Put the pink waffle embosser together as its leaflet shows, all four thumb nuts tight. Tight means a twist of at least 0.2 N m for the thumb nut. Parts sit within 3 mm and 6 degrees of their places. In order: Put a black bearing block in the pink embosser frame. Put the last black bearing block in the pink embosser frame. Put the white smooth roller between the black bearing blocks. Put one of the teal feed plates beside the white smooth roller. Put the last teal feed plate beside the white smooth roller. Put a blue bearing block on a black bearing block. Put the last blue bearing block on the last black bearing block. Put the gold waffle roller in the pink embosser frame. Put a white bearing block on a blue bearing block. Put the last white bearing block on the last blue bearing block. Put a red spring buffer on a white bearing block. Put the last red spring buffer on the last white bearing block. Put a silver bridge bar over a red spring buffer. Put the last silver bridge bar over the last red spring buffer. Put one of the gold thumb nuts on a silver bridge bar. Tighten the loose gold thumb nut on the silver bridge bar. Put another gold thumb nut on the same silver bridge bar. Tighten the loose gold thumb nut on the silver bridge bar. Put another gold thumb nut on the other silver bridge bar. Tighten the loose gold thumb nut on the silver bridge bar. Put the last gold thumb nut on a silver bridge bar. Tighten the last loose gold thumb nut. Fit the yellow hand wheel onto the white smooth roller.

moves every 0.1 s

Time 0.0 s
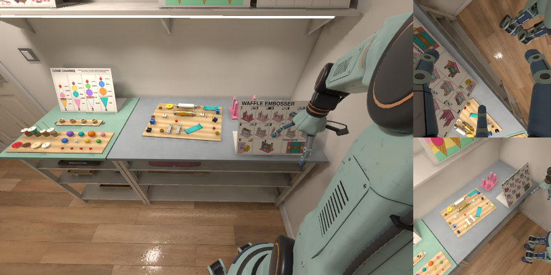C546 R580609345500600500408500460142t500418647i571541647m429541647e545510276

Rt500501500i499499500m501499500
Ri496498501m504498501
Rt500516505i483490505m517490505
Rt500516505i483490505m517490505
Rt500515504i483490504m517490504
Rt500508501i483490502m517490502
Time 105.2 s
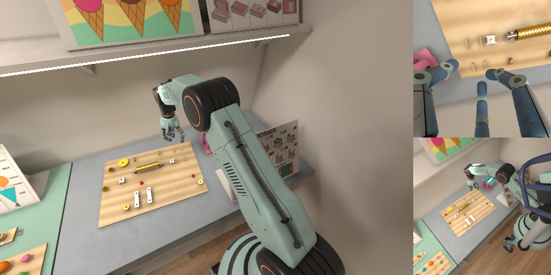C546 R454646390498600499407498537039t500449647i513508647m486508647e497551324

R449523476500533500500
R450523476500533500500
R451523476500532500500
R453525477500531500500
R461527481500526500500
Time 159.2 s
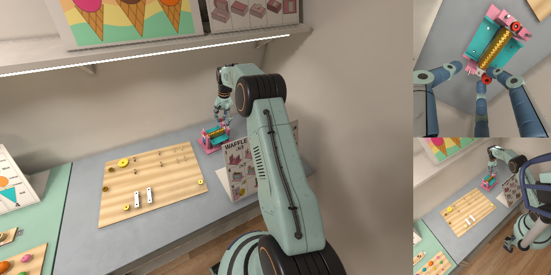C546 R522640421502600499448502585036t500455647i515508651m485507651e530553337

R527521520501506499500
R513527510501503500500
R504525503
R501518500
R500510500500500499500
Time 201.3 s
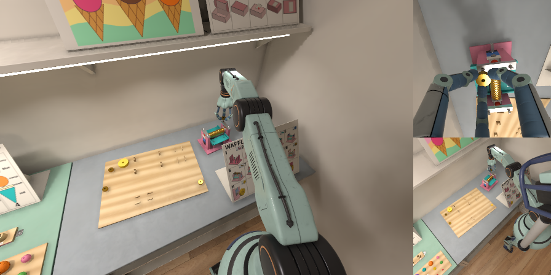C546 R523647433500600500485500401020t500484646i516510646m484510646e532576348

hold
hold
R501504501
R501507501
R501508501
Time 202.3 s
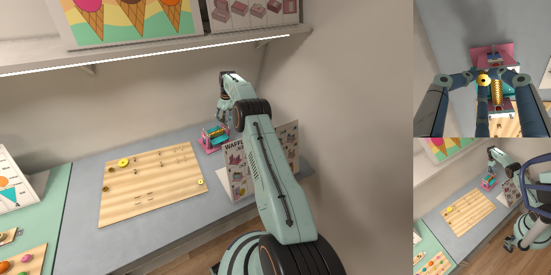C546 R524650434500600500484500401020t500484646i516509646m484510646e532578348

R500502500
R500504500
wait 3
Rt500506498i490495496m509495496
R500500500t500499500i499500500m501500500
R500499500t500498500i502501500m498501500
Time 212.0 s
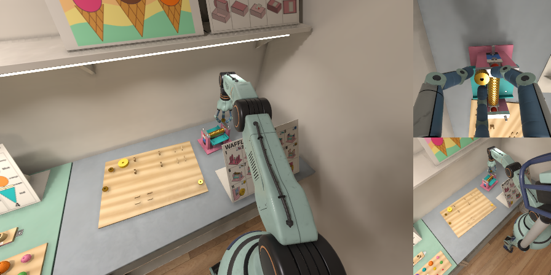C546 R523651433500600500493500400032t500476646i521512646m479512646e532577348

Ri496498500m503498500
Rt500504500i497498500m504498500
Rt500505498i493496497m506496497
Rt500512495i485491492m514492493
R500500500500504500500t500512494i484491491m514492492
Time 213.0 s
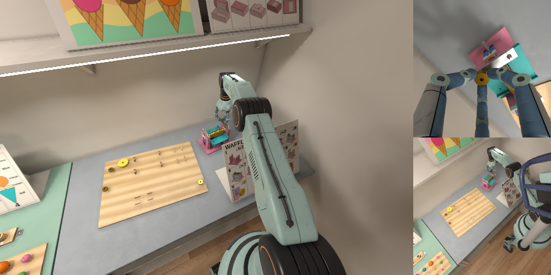C546 R523651433500600500429500429021t500481646i516509646m485509645e532576347

R500500499500553500500i483491490m515491491
R500500499500553500500m515491492
R500499500500552500500i484492491
R500499500500552500500
R500500499500553500500
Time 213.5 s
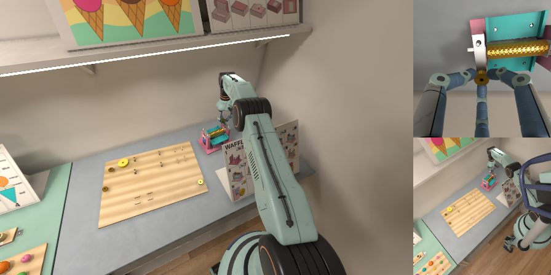C546 R523651433500600500402500521020t500481646i515509645m484509645e532576347

R500500499500552501500
R500499499500552501500t500512494i486491492
R500499499500552500500
R500500499500552500500
R499500499500552500500
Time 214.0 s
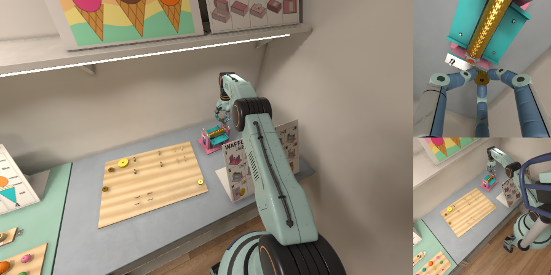C546 R524652433500600500463500593020t500482645i515509645m484509646e532576347

R499499499500553500500
R499499499500553500500
R499500499500552500500
R499500499500553500500
R499499499501553501500
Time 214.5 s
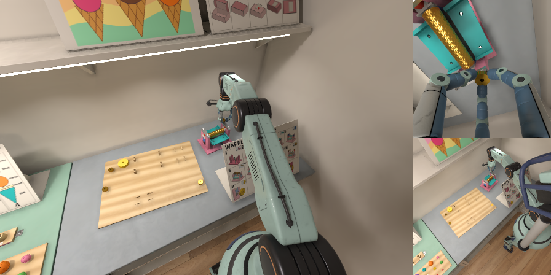C546 R523652433501600500559500581020t500482645i516509646m484509645e532577348

R499499499501552501500
R499500499500552500500
R499500500500552500500i484490491
R499499500500552500500
R499499500500553500500
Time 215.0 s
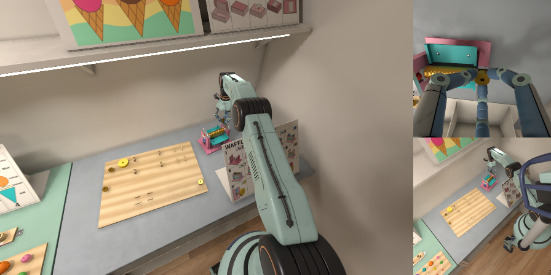C546 R524652433500600500600500495020t500482645i516509646m485509645e532577348

R499500500500552500500
R499500500501552500500
R499499500501553500500
R499499500500553500500
R500500500500549500500i483492491m513490492
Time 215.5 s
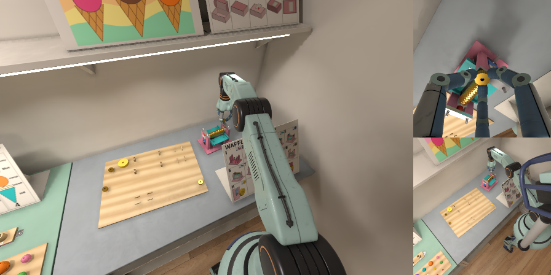C546 R523652433500600500552500414020t500482645i517508646m485509645e532577348

R500500500500531500500
R500499500500511500500
Rt500509496i485493493m511492494
Rt500507497i488495494m508494495
hold
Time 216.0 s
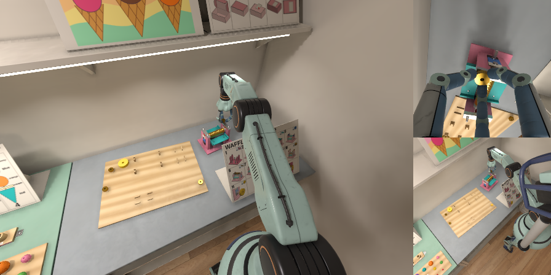C546 R523652433500600500526499403020t500482645i516509646m485509645e532577348

hold
Rt500504499i494497498m505497498
R499498499500499500500t500501500i500499500m501500500
R499498500500492500500t500498500i502501500m498501500
R500499500500483500500t500497500i503502500m497502500
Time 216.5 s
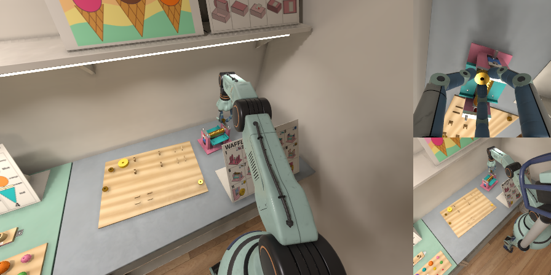C546 R523651433500600500531500405024t500480646i518510647m484510646e532577348

R500499500500467500500t500497499i502501499
R500500500500452500500
R500500500500447500500t500499500i502501500m498501500
R500500500500446500500t500499501m498501501
R500500500500445500500t500498501m498501501
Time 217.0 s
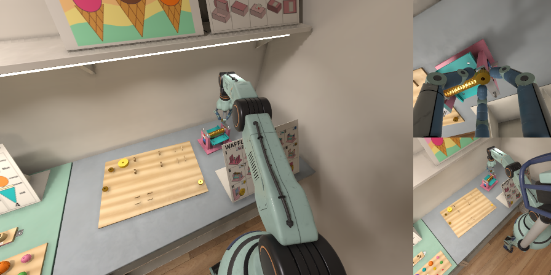C546 R523651433500600500592500460030t500477646i520511646m480512646e532576347

R500501500500445500500m498501501
R500500500499445500500
R500500500499445500500
R500501500500445500500
R500500500500445500500
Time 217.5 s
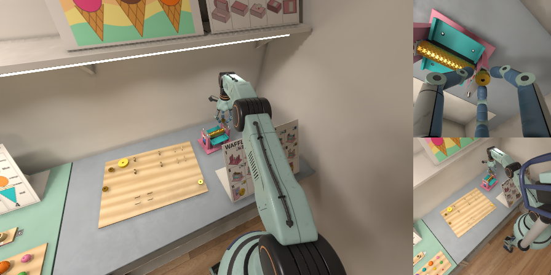C546 R523651433500600500581500558033t500475646i521512646m479512647e532576347

R500500500500445500500i501501500
R500500500499445500500
R501500500499445500500
R500501500500445500500
R500500500500445500500
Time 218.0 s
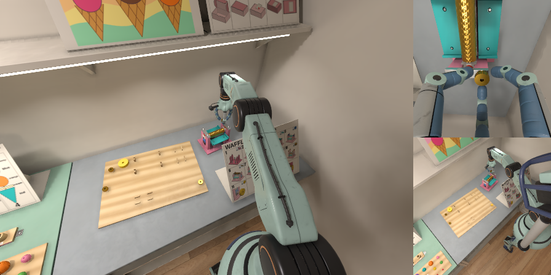C546 R523651433500600500501500600034t500475646i522513646m479512647e532576347

R500500499500445500500
R500500500500446500500
R500500500500446500500
R500500500500446500500
R500500500500445499500
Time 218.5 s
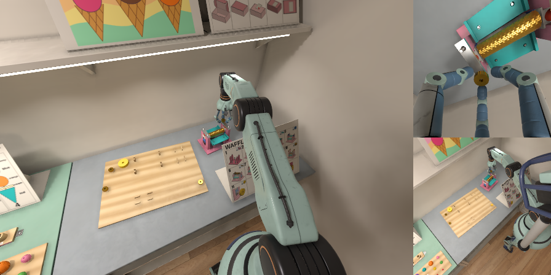C546 R523651433500600500415500553034t500475646i522513646m479512647e532576347

R500500500500444499500
R500500500500445500500
R500500500499445500500
R500500500500445500500
R500501500500445500500
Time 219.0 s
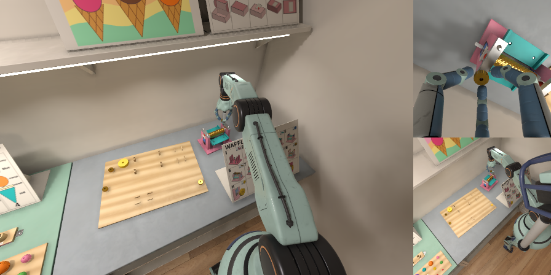C546 R523651433500600500417500444034t500475646i522513646m479512647e532576347

R500500500500445500500
R500500500500445500500
R500500500500449500500
R500500500500469500500
R500501500500489500500
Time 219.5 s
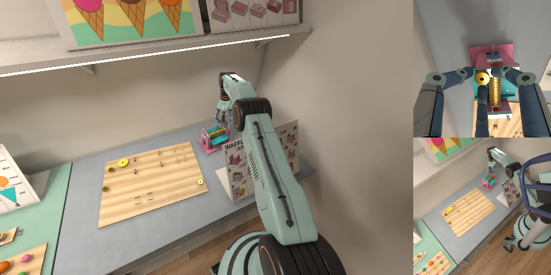C546 R523651433500600500491500400034t500475646i522513646m479512647e532576348

hold
R500500500
Rt500505500i496498500m504497500
hold
Rm505497500
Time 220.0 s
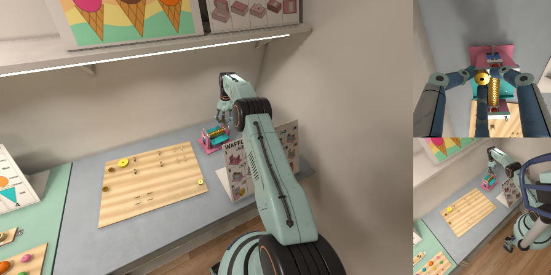C546 R523652433500600500493500400027t500479647i519511646m482510647e532576348

Rt500503500i496498500
Rt500503499i498498499m503498498
Rt500508497i491495496m509495495
R500500500500503500500t500511494i487492492m514492492
R500500500500522500500t500510495i488493494m512494494
R500500500500542500500t500507497i492495496m508495496
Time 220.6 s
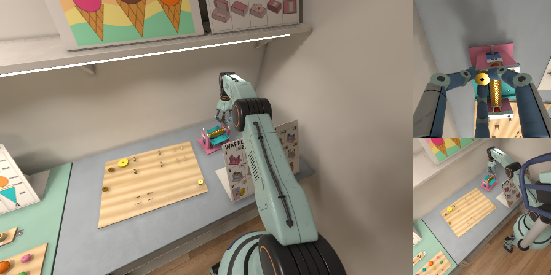C546 R523652433500600500479500402021t500481646i517509645m485509645e532577348

R500499500500551500500t500509496i489495495m510494495
R500499499500552500500t500511495i486493493m512492493
R500500499500552500500t500513494i485492492m514491492
R500499499500552500500i484492491m515491491
R500499499500553500500i485492492
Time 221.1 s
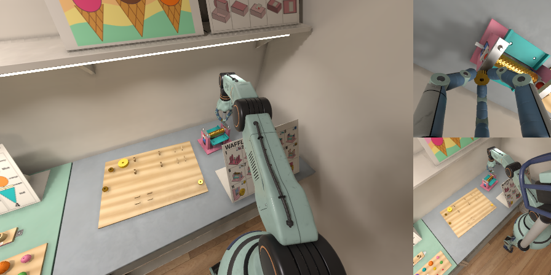C546 R523652433500600500408500462020t500481646i516509645m485508645e532576347

R500499499500553500500
R500499499500553500500
R500499499500552500500
R500499499500552500500i487492493m515491492
R499499499500553500500
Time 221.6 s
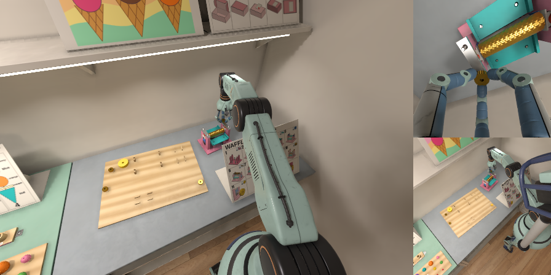C546 R524652433500600500418500557020t500481646i516509645m485509645e532576347

R499499499500552500500
R499499499500552501500
R499499499500553501500
R499499499500552500500
R499499499500552500500t500511495i487492493m514491492
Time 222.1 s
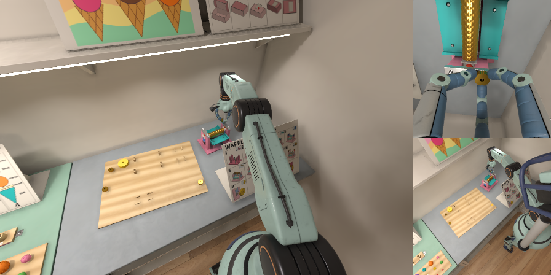C546 R524652433500600500503500600020t500482646i516509645m484509646e532577348

R499499499500552500500
R499499499500552500500
R498499499501553500500
R498499499501553500500t500510495i488493493m513492493
R499499500500552500500
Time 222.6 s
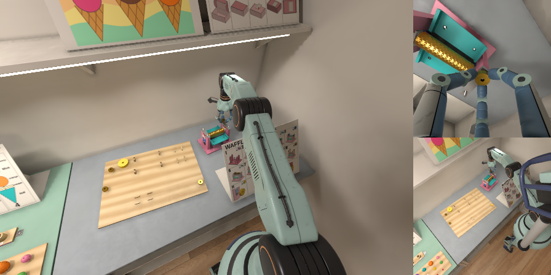C546 R524652433500600500585500552020t500482646i516510646m485509646e532576347

R499499500500552501500
R499499500501552500500i487492493m513491493
R499499500501553500500t500511495i486492492m514490492
R499499500500553500500
R499499500500553500500
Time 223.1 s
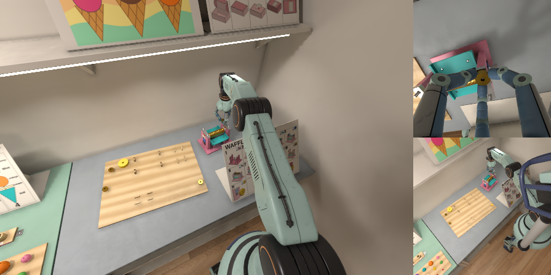C546 R523652433500600500591500458020t500482646i517510645m485509646e532577348

R500500500500553500500
R500499500501553500500
R500499500501548500500
R500499500500530500500
R500499500
